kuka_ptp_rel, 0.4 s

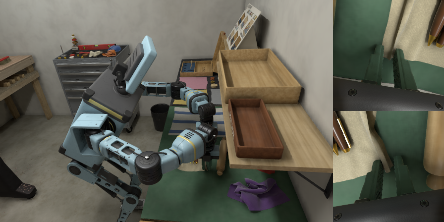R joints 125 37 -88 88 89 -91 -39, 587 -214 18, 0 0 -100, 100 -1 0, 18. L joints 123 2 -86 65 86 -93 -30, 590 -22 18, 0 1 -100, -100 3 0, 16. Torso joints 268. Base. Camera 566 -1022 833, -16 84 -52, 99 13 -8

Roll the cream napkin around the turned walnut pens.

R: PTP_REL {A1 2.78, A2 -0.65, A3 -1.09, A4 -1.50, A5 2.01, A6 -0.60, A7 -0.81}
L: PTP_REL {A1 2.50, A2 -0.69, A3 -0.70, A4 -1.79, A5 2.26, A6 -0.41, A7 -0.99}
SET_torso({t1 -3.1})
